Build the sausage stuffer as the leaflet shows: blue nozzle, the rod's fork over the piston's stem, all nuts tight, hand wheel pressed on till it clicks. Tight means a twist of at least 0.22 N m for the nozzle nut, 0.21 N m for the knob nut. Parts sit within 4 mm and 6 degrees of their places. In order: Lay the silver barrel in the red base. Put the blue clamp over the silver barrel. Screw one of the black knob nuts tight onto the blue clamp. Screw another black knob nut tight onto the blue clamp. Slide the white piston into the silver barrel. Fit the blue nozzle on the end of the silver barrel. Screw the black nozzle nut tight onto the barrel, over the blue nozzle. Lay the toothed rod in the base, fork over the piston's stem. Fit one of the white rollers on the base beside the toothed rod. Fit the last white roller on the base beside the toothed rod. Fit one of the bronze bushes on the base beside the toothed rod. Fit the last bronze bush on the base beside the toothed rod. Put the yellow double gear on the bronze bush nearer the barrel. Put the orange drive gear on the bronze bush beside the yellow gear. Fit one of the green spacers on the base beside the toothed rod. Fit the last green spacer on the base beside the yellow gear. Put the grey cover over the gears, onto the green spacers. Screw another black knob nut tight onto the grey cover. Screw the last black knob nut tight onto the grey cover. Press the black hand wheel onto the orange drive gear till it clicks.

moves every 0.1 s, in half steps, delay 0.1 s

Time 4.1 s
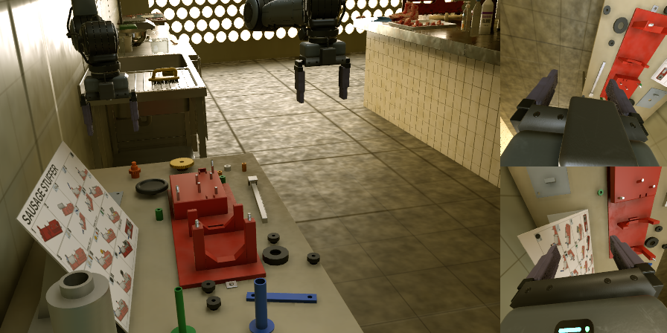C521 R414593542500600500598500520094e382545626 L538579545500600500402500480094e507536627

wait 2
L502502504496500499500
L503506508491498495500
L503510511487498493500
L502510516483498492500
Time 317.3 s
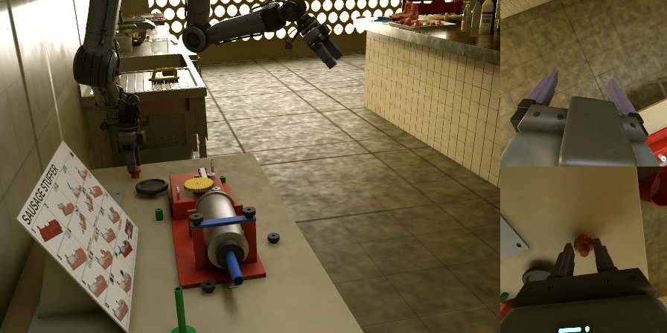C521 R397656644500600500507500600038e401558567 L567580671562577485465510407094e452561712

hold
hold
hold
hold
R500484500
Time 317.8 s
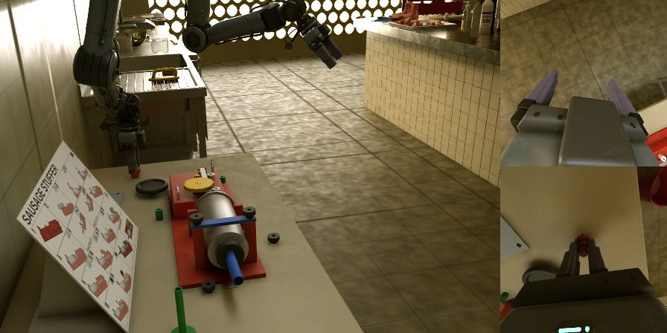C521 R397656644500600500507500600020e401558567 L567580671562577485465510407094e452561712

R503466497500496500500e518500481
R521458481503482497500e537498458
R543456461505466494500e549492433
R558462442508452494500e555482415
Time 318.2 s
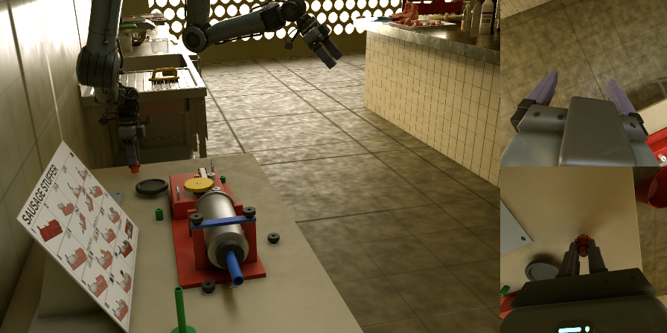C521 R400649641501600502497498600020e408558558 L567580671563577485465510407094e452560713

R566470433510444493500
R571474430510440490500
R571474430510438490500
R570474431511438491500
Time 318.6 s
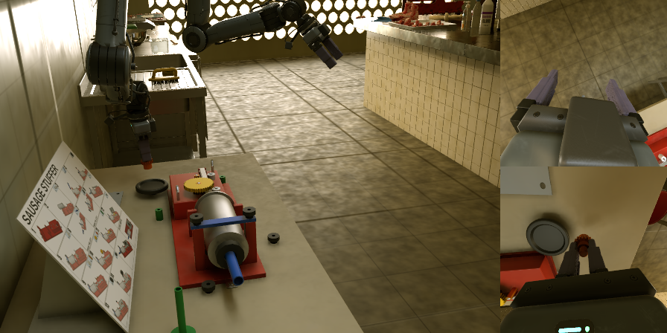C521 R415642627505599510455493589020e419549537 L567580671563577485465510407094e452560712

R570474431511440491500e534438414
R569474430510440493500e537436422
R567474431510438493500e536432432
R567474431511438491500e535432440
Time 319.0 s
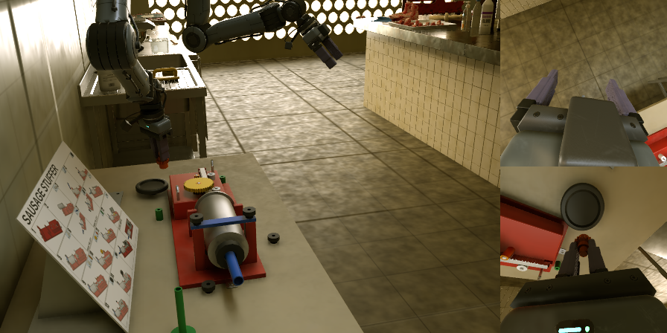C521 R430636611504598521419491558020e427535520 L567580671563577485465510407094e452560712

R567474431511440491500e535432448
R566474430510440493500
R566474430510440493500
R566482430510440493500
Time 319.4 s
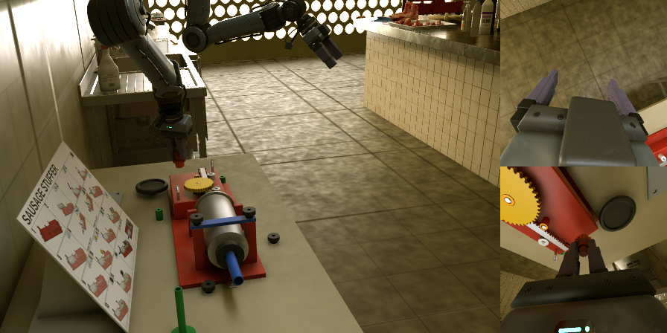C521 R445630596499596530401495514020e434520510 L567580671563577485465510407094e452560713

R560490436508444491500
R540508461505466494500
R515522484503486497500
R501518499
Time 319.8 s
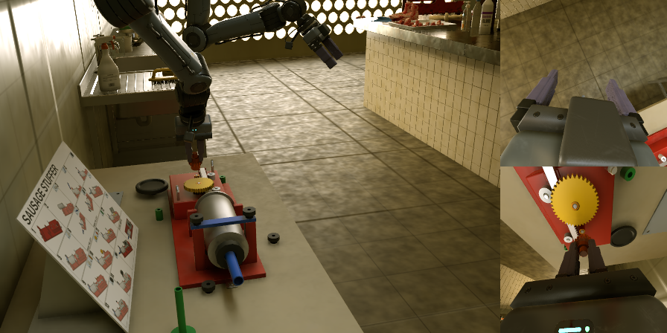C521 R456630585493594534402500481020e438516508 L567580670563577485465510407094e452560713

R500506500
hold
hold
R500502500
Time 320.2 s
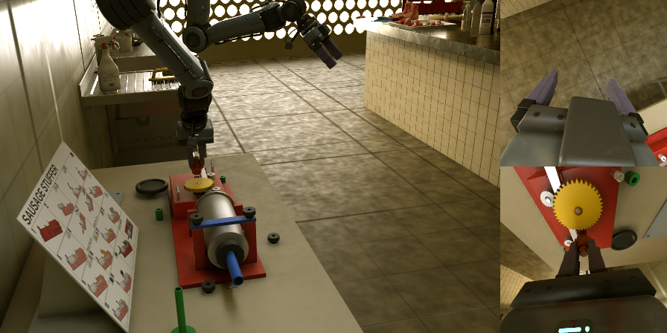C521 R456631585493594534402500480020e438516508 L567580671562577485465510407094e452560712

R501506499
R500508497
R500510497
R500510497
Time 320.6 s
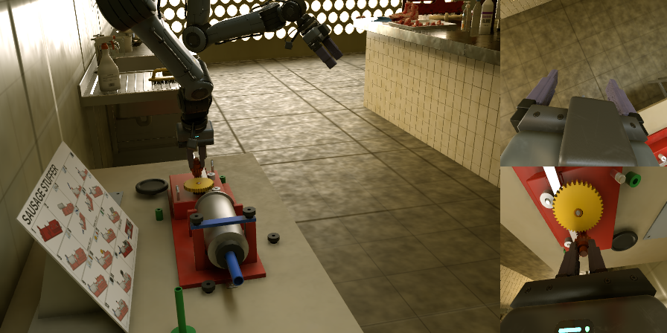C521 R456633584493594534402500480020e438517509 L567580671562577485465510407094e452560712

R500506500
R500502503
R499502504
R500502506
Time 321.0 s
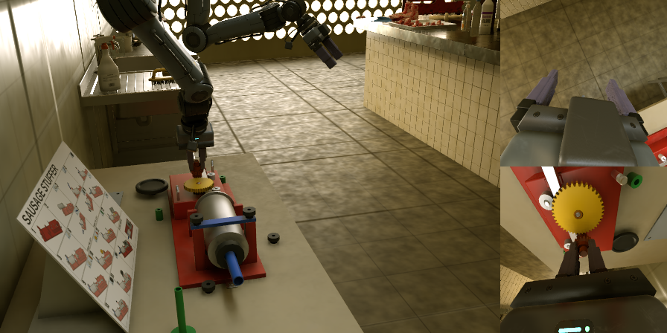C521 R456634585493594533402500480020e439518509 L567580671562577485465510407094e452560712

R499502504
R499502504
R499504507494500500500
R497504509484500499500e520510511
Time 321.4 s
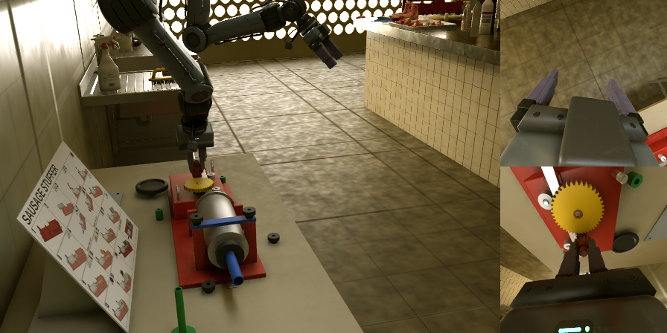C521 R456634585493595529402499481020e440519510 L567580670562577485465510407094e452560712

R499504510479500496500e525514515
R499504507480500495500e523516516
R499504507480500495500
R499506507480500495500
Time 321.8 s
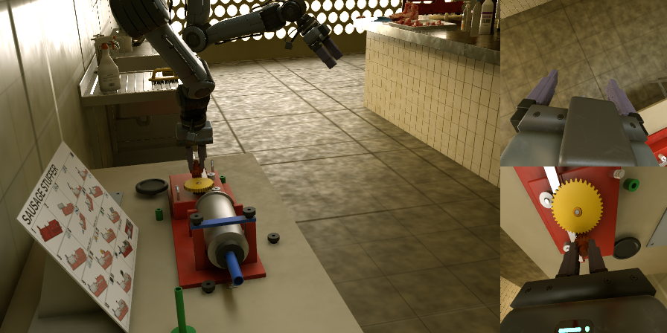C521 R456635587497599513402500481020e445522513 L567580671562577485465510407094e452560713

R500506506481500496500
R500508506486500498500
R500510503491500497500
R500512503496500499500
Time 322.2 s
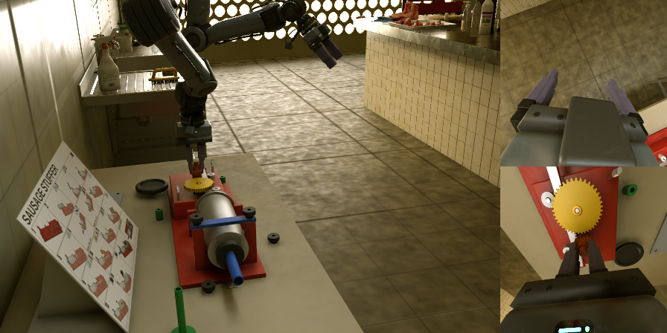C521 R455637587499600504402500481020e448527518 L567580671562577485465510407094e452560713

R501512501
R500510500
R500512500499500499500
R500516500496500499500
